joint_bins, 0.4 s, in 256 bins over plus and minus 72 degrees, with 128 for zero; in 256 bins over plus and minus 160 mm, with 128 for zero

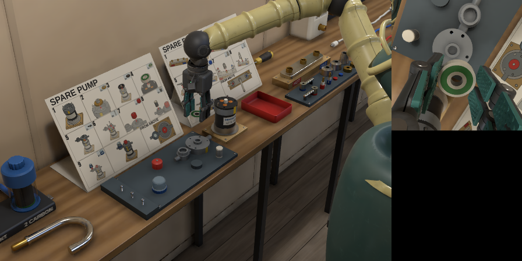R joints 138 40 50 106 -58 -76 -36, 702 -196 1001, 1 0 -100, 100 -8 1, 45. Torso joints 485. Camera 28 1120 1910, 38 -74 -55, -89 -46 0

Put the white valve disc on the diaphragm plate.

137 144 123 133 124 120 120 93 128
